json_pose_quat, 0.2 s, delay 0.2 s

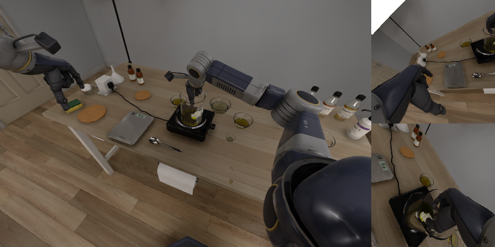R 608 -264 201, -10 0 -100, 96 -27 -9, 19, tips 15 24 124, 15 71 125, 6 43 74, -10 41 66, -22 39 59. L 580 136 368, 0 -2 -100, -95 33 -1, 61, tips 15 5 124, 15 -98 125, 6 -44 74, -10 -40 66, -21 -39 60. Camera 109 -31 632, 64 -26 -72, -38 -92 0
{"right": {"position": [0.608, -0.264, 0.201], "rotation": [0.028, -0.795, -0.605, 0.039], "gripper": 0.019, "thumb": [0.015, 0.024, 0.124], "index": [0.015, 0.071, 0.125], "middle": [0.006, 0.043, 0.074], "ring": [-0.010, 0.041, 0.066], "little": [-0.022, 0.039, 0.059]}, "left": {"position": [0.580, 0.136, 0.368], "rotation": [0.003, 0.580, -0.815, 0.008], "gripper": 0.061, "thumb": [0.015, 0.005, 0.124], "index": [0.015, -0.098, 0.125], "middle": [0.006, -0.044, 0.074], "ring": [-0.010, -0.040, 0.066], "little": [-0.021, -0.039, 0.060]}}

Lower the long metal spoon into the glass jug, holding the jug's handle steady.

{"right": {"position": [0.609, -0.280, 0.264], "rotation": [0.017, -0.793, -0.609, 0.007], "gripper": 0.020, "thumb": [0.015, 0.022, 0.124], "index": [0.015, 0.072, 0.125], "middle": [0.006, 0.043, 0.073], "ring": [-0.010, 0.040, 0.066]}, "left": {"position": [0.566, 0.078, 0.307], "rotation": [0.004, 0.543, -0.840, 0.007], "gripper": 0.032, "thumb": [0.016, -0.016, 0.107], "index": [0.016, -0.077, 0.108], "middle": [0.006, -0.043, 0.075], "ring": [-0.010, -0.041, 0.066], "little": [-0.022, -0.039, 0.060]}}
